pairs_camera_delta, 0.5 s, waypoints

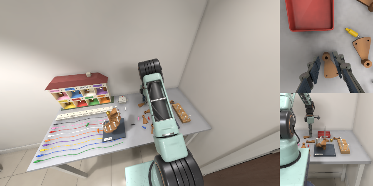R 49 83 940, 0 75 67, 43 60 -67, 36. Base. Camera 728, 0 -74 -67

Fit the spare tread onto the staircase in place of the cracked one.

position x=+0 y=+6 z=+5 rotation rx=+0.0 ry=+0.2 rz=-0.4 | base forward=-1 left=+0 turn_left=+0.0
